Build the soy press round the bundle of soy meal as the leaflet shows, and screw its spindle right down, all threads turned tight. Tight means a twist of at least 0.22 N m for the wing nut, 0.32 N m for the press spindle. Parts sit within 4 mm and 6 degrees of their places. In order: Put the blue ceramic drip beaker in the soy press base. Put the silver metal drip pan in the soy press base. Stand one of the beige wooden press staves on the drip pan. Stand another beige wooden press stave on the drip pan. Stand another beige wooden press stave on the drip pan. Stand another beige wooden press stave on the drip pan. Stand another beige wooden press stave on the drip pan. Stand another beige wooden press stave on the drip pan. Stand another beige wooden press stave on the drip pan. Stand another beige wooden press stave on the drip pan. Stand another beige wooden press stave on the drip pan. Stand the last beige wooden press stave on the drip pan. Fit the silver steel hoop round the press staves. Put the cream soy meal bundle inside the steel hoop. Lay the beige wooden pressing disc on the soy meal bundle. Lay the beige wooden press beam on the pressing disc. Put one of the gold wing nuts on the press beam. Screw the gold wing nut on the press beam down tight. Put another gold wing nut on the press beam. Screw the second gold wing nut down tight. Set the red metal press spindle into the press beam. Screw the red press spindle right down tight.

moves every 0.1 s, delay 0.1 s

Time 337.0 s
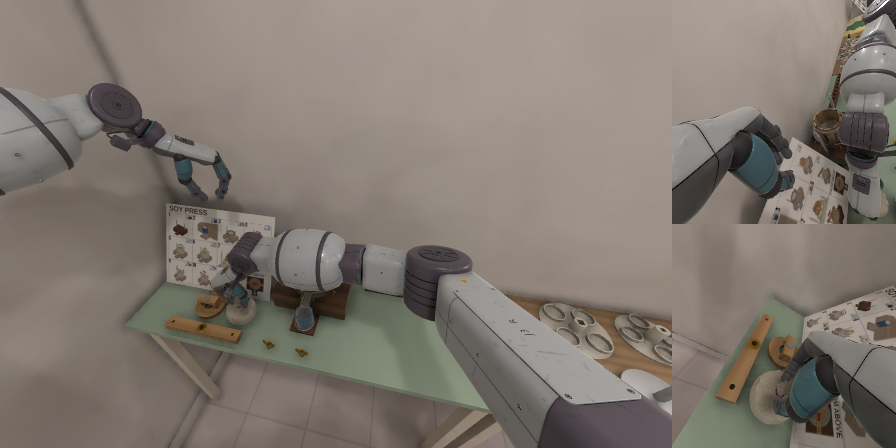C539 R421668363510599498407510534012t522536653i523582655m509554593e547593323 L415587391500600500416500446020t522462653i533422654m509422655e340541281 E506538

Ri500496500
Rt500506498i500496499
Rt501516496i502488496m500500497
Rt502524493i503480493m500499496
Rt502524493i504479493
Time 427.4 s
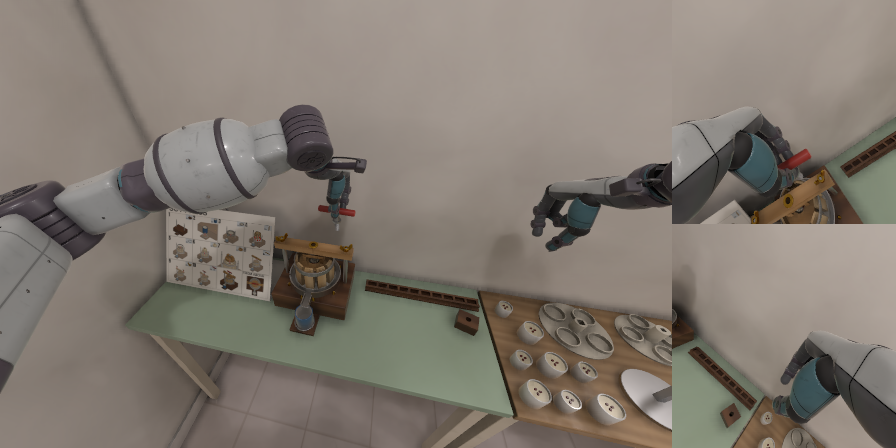C539 R613586348499600501501499600011t522536653i523580655m508554593e671543221 L497592382500600502473502404012t522460653i534427654m509427654e380561324 E506538

L468540510e478515479
L484542505500499501500e489516487
L495529502500499501500
L500515500
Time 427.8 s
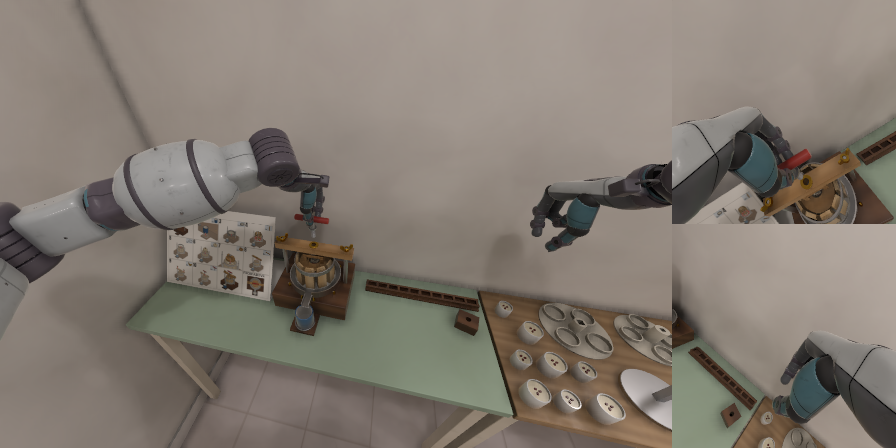C539 R613586348499600501501499600011t522536653i523580655m508554593e671543221 L483605387500600502476502403012t521460653i534427654m509427654e370565315 E506538

hold
hold
hold
hold
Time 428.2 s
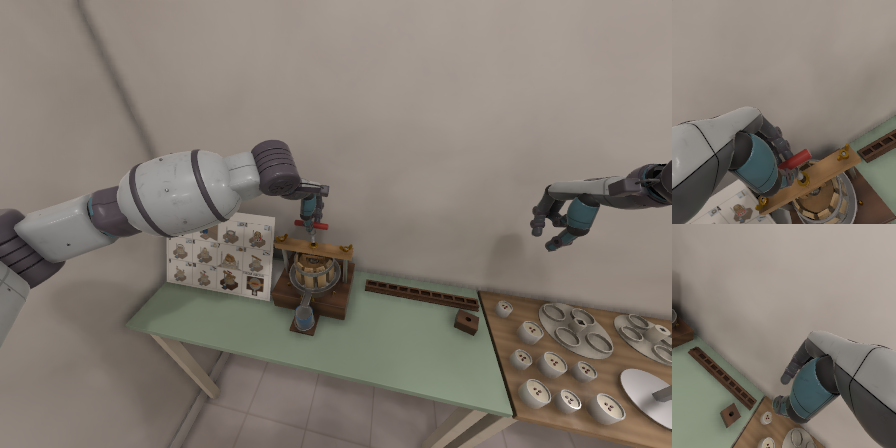C539 R613586348499600501501499600011t522536653i523580655m508554593e671543221 L482608387500600501477501403012t521460653i534427654m509427654e370567314 E506538

hold
hold
L500500501498500500500
L500500503494500499500
